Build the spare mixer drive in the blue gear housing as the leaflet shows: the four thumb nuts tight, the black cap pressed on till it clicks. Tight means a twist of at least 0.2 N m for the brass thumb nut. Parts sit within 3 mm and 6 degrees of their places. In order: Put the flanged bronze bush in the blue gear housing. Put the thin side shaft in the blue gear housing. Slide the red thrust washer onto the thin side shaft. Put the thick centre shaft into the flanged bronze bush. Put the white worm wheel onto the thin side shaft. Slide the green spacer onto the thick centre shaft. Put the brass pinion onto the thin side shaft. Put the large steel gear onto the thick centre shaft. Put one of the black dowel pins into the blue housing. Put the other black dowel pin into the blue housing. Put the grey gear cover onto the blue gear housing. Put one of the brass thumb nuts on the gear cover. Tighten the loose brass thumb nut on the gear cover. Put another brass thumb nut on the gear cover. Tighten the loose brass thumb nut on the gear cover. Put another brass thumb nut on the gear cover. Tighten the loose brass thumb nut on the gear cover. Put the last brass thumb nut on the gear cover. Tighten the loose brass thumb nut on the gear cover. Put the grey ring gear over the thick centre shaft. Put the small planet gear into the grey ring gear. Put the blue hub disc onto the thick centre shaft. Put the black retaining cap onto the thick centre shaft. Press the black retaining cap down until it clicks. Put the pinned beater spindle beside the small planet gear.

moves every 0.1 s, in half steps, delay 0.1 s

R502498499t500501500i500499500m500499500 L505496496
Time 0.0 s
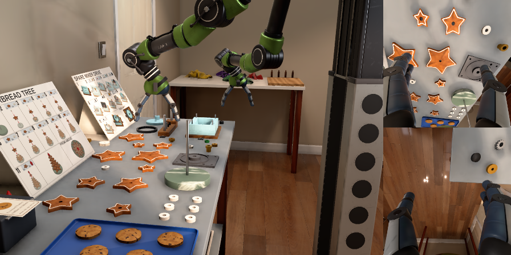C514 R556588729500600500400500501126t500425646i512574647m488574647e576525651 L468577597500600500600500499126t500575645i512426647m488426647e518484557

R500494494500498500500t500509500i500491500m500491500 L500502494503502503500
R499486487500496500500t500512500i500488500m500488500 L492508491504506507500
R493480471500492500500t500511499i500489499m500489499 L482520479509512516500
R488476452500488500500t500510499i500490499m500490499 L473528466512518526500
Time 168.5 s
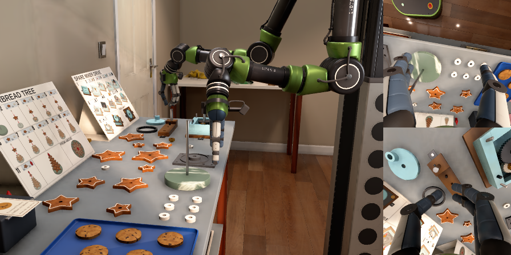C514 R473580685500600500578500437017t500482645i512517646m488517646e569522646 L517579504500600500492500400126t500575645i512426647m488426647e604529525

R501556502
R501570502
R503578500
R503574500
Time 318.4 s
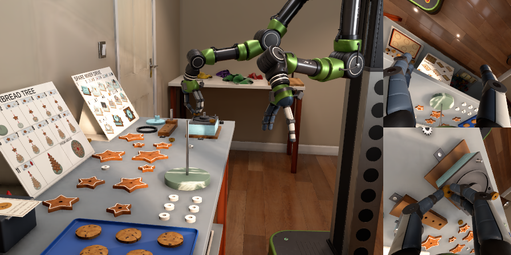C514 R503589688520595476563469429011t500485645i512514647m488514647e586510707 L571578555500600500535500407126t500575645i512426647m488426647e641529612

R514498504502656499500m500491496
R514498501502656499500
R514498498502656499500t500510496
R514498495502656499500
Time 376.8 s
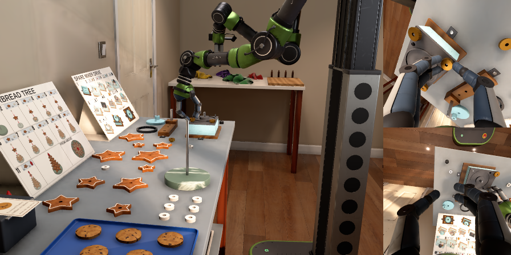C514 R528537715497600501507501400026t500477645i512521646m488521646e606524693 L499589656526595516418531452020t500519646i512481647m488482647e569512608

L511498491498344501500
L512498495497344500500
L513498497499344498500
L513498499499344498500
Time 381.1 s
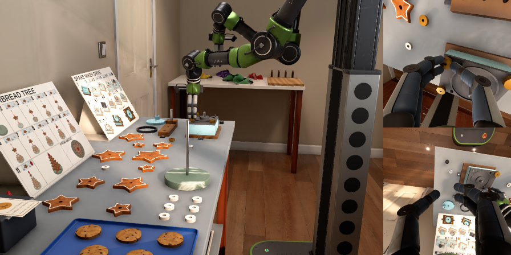C514 R528537715497600501507501400026t500477645i512521646m488521646e606524693 L500589658494595469517531593011t500514646i512486647m488487647e569512609

L513500491503658497500
L512500489502656496500
L508500488500656497500
L507500486499656498500
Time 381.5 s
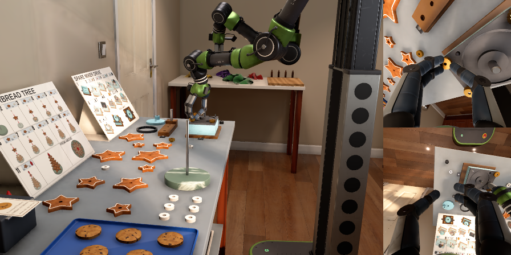C514 R528537715497600501507501400026t500477645i512521646m488521646e606524693 L501589657473595485583531547011t500514646i512486647m488486647e571513608

L504500486499656498500
L501498486499656498500
L497498487497656497500
L495498488497658497500
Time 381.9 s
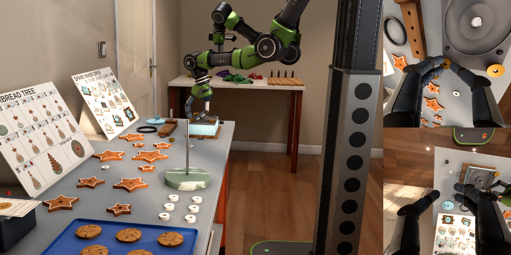C514 R528537714497600501507501400026t500477645i512521646m488521646e606524693 L501589656471595512589531467011t500514646i512486647m488486647e571514607

L492498491497658500500
L492498494497658500500
L490498495498656501500
L490498498497658503500
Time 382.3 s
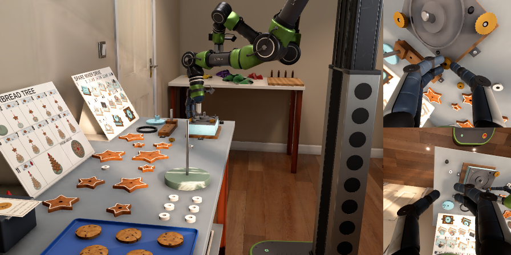C514 R528537714497600501507502400026t500477645i512521646m488521646e606524693 L500589655490595530531531410011t500514646i512486647m488487647e570513607

L490498501497658503500
L493498504497658503500
L492498507497658503500
L494498508500658503500
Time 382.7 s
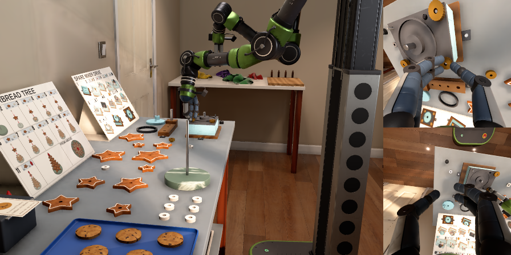C514 R528537714497600501507502400026t500477645i512521646m488521646e606524693 L499589655513595528460531414011t500514646i512486647m488487647e569512607

L495498510500658503500
L499498511500656503500
L502498511501656504500
L502498511503648503500
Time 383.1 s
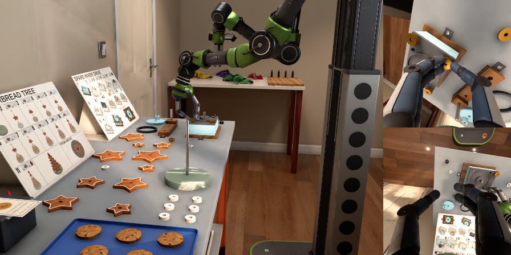C514 R528537715497600501507501400026t500477645i512521646m488521646e606524693 L498589656530595507408531475011t500515646i512487647m488487647e567511609

L502498509503608503500
L501498504503562503500
L501498502
hold
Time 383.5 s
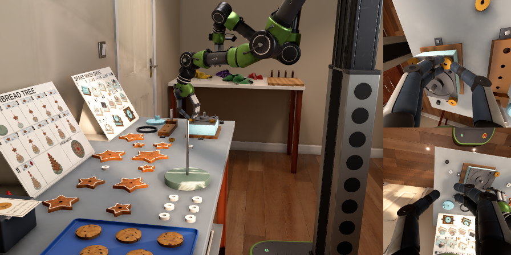C514 R528537715497600501507501400026t500477645i512521646m488521646e607524693 L498589657527595487413530539011t500515646i512486647m488487647e568511609

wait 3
Lt500494498i500505498m500505498
L502500499500500500500t500501500i500501500m500501500
Lt500502500i500499500m500499500
Lt500503500i500497500m500497500
Lt500504500i500496500m500496500
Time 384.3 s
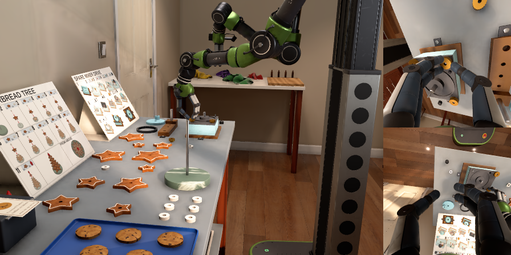C514 R528537715497600501507501400026t500477645i512521646m488521646e606524693 L498589657527595487414530541013t500516646i512485648m488486647e568511609

Lt500504500i500495500m500495500
Lt500502500
hold
L503498497500486500500i500500499
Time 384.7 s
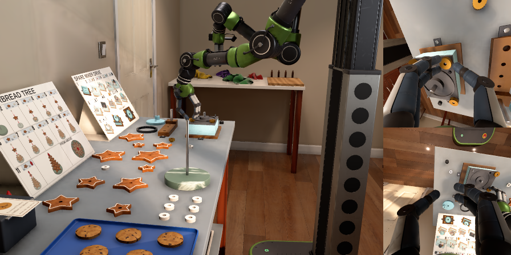C514 R528537715497600501507501400026t500477645i512521646m488521646e606524693 L498589657527595487414530541021t500520646i512481648m488482647e568511609

L500498494500460500500i500501499m500500499
L501498492500424500500m500501499
L502498487500388500500i500501500
L504498486500364500500
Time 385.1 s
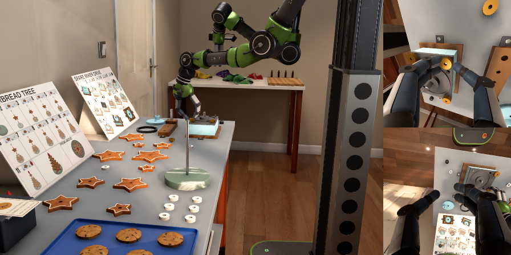C514 R528537715497600501507501400026t500477645i512521646m488521646e606524693 L498589657530595495406530517021t500520646i512481647m488482646e568511609

L504498486498350501500
L505500488498346501500
L508500488498344501500
L509498489498344501500
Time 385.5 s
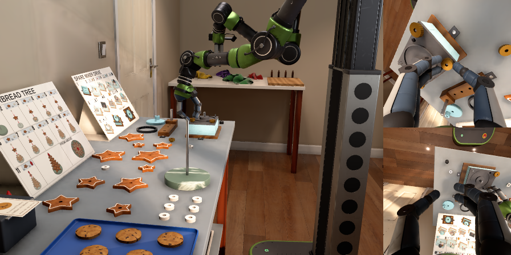C514 R528537715497600501507501400026t500477645i512521646m488521646e606524693 L499589656525595518424531443021t500520646i512482647m488482646e568512608

L511498491498344501500
L510498494498344501500
L513500497499344498500
L513498499499344498500
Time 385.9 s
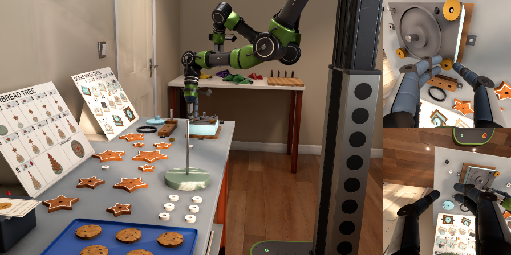C514 R528537715497600501507501400026t500477645i512521646m488521646e606524693 L500589655501595531495531405021t500520646i512482647m488482646e570513607

L514498501499344498500
L513498502499344498500
L512498505499344498500
L508498506499344498500
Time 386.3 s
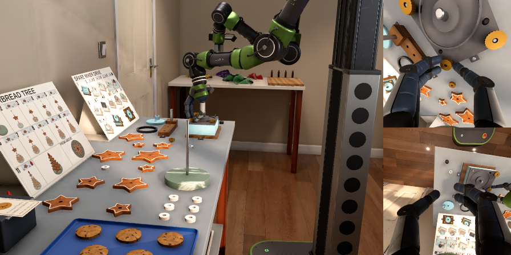C514 R528537715497600501507501400026t500477645i512521646m488521646e606524693 L501589656477595521570531435021t500520646i512482647m488482646e571513607

L507498508500344497500
L504500510502344499500
L502500509502342499500
L501500510502342499500
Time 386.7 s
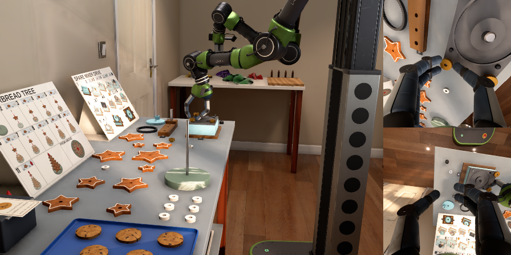C514 R528537715497600501507501400026t500477645i512521646m488521646e606524693 L501589657469595496594531511021t500520646i512482647m488482646e571513608

L499498508502342499500
L497498508502344499500
L494498505503344500500
L493498504503344500500
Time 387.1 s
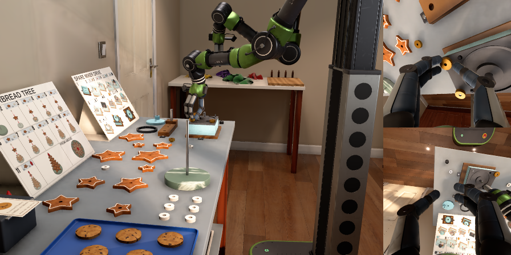C514 R528537715497600501507501400026t500477645i512521646m488521646e606524693 L501589658481595476560531574021t500520646i512482647m488482646e569512609

L490498501503344500500
L490498498501344502500
L489498496501344502500
L492498497503370503500
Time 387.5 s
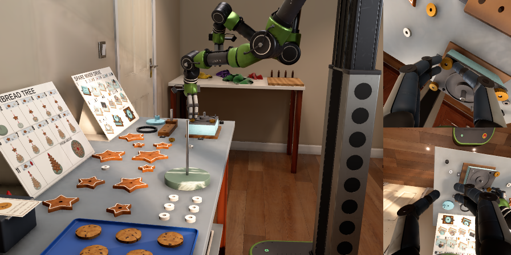C514 R528537715497600501507501400026t500477645i512521646m488521646e606524693 L499589658510595470471531591021t500520646i512482647m488482646e568511609

L494498500503416503500
hold
hold
hold
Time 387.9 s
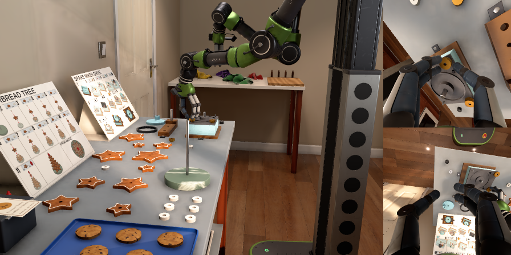C514 R528537715497600501507501400026t500477645i512521646m488521646e606524693 L498589658521595479433530568021t500520646i512482647m488482646e568511609

hold
hold
Lt500495500i500504500m500504500
Lt500494500i500505500
L503500497t500494500i500505500m500504500
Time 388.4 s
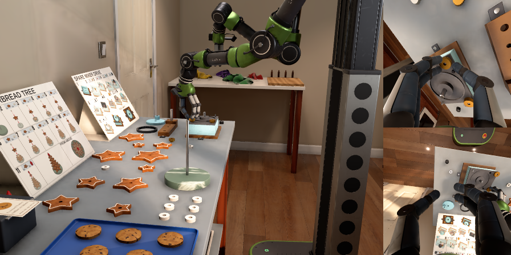C514 R528537715497600501507501400026t500477645i512521646m488521646e606524693 L498589658521595479432530568017t500517646i512484647m488484646e568511609

Lt500494500i500506500m500505501
Lt500499499i500506499m500500501
Lt500496498i500503498m500502499
Lt500492496i500506497m500504497
Lt500488496i500509497m500507497
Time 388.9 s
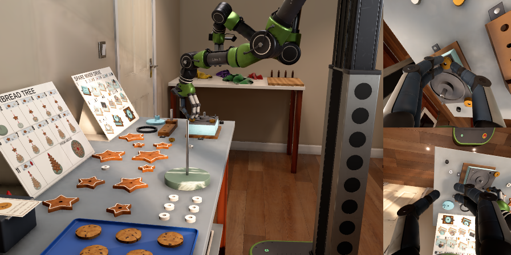C514 R528537715497600501507501400026t500477645i512521646m488521646e606524693 L498589658521595479433530568012t500514646i512485647m488486647e568511609

L502500499500504500500t500488495i500510496m500509496
L506500500500528500500i500511496
L508500501500556500500
L511500501500594500500
L514500501502624499500
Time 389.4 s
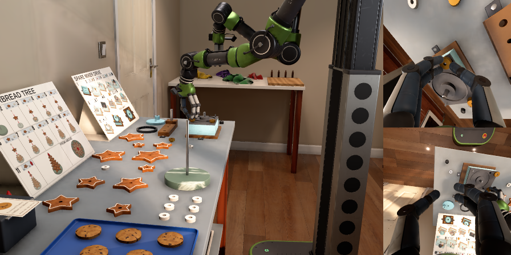C514 R528537715497600501507501400026t500477645i512521646m488521646e606524693 L499589658518595476441530575011t500513645i512485647m488485647e568511609

L516498500502644499500
L517498498502654499500
L514498495502656499500
L515498492502658499500
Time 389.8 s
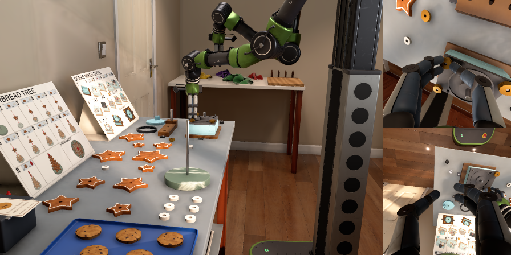C514 R528537715497600501507501400026t500477645i512521646m488521646e606524693 L500589658497595469507531595011t500513645i512485647m488486646e569512609

L513498491502658499500
L512498489500658497500
L508498488500656497500
L505498488499656496500
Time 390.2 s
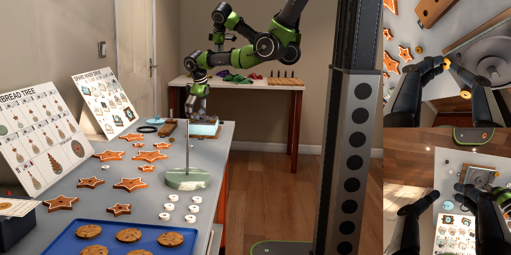C514 R528537715497600501507501400026t500477645i512521646m488521646e606524693 L501589657474595482577531555011t500513645i512485647m488486646e571513608

L504498486497656497500
L499498487499656498500
L497498487499656498500
L495498488499658498500
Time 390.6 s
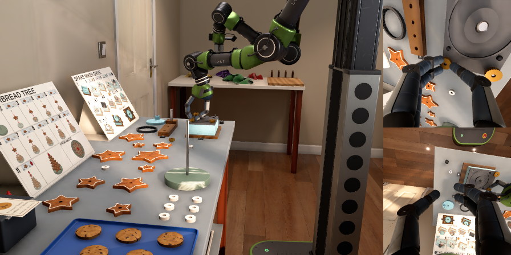C514 R528537714497600501507501400026t500477645i512521646m488521646e606524693 L501589656470595508592531476011t500513645i512485647m488486646e571514607

L492498491497658500500
L492498494497658500500
L492498497496658501500
L490498498497658503500
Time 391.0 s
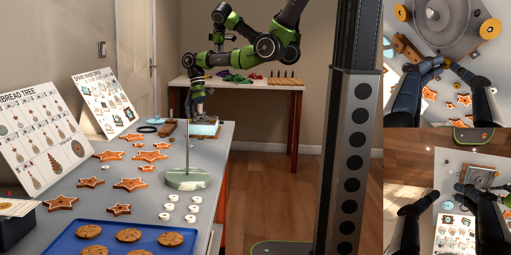C514 R528537714497600501507502400026t500477645i512521646m488521646e606524693 L500589655487595529541531414011t500513645i512486647m488486646e570513606

L490498501497658503500
L493498504497658503500
L492498507497658503500
L495498510500658503500
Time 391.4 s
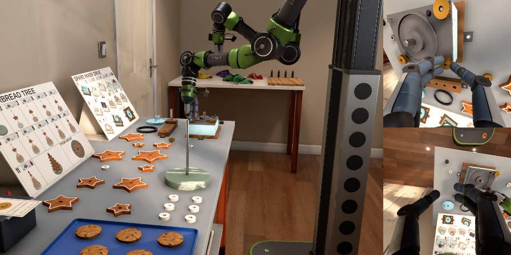C514 R528537714497600501507502400026t500477645i512521646m488521646e606524693 L499589655510595529470531410011t500514645i512486647m488486646e569512607

L498498510500656503500
L499498511501656502500
L502498511501656502500
L502498511503650503500
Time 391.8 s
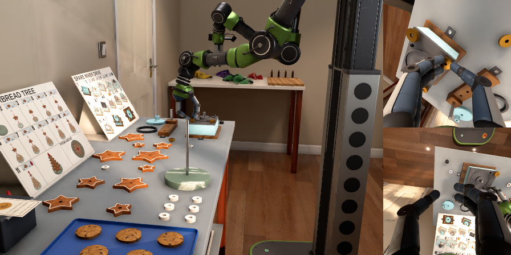C514 R528537715497600501507501400026t500477645i512521646m488521646e606524693 L498589656530595507408531475011t500514645i512486647m488487646e567511609

L504498507503608503500
L503498503503562503500
hold
hold
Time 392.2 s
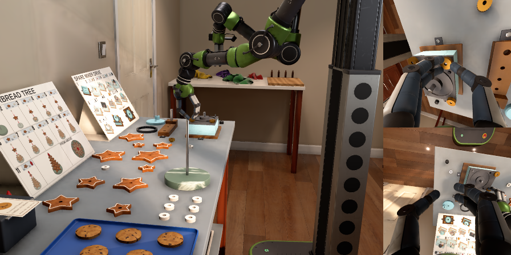C514 R528537715497600501507501400026t500477645i512521646m488521646e607524693 L498589657528595488412531537011t500514645i512486647m488487646e567511609

hold
L502498499
hold
Lt500494498i500505498m500504498
Lt500501500i500501500m500501500
Lt500502500i500499500m500499500
Lt500503500i500497500m500497500
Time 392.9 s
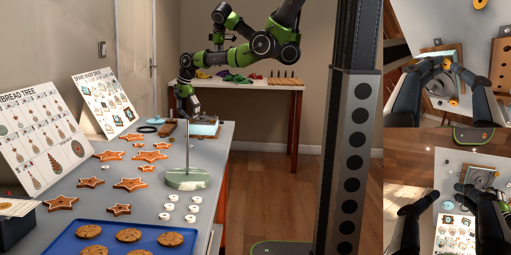C514 R528537715497600501507501400026t500477645i512521646m488521646e606524693 L498589657527595487414530540013t500515645i512485647m488486646e567511609

Lt500503500i500496500m500496500
Lm500498500
Lm500499500
Lt500501500
L500498497500486500500m500499500
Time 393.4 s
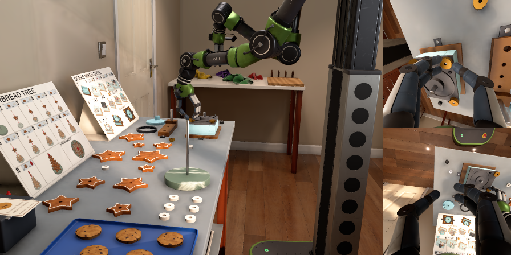C514 R528537715497600501507501400026t500477645i512521646m488521646e606524693 L498589657527595487414530540019t500518646i512482647m488483646e568511609

L500498494500460500500
L501498492500424500500
L502500487500388500500
L504500486500364500500
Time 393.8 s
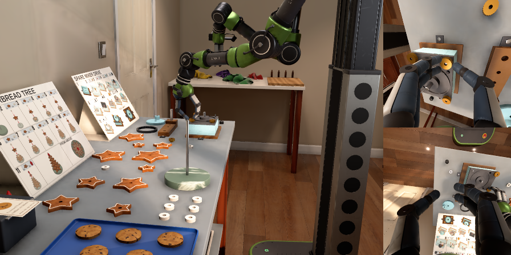C514 R528537715497600501507501400026t500477645i512521646m488521646e606524693 L498589657529595492408530524020t500519646i512482647m488482646e567511609

L504500486498352501500
L505498488498346501500
L508498488498344501500
L509498489498344501500
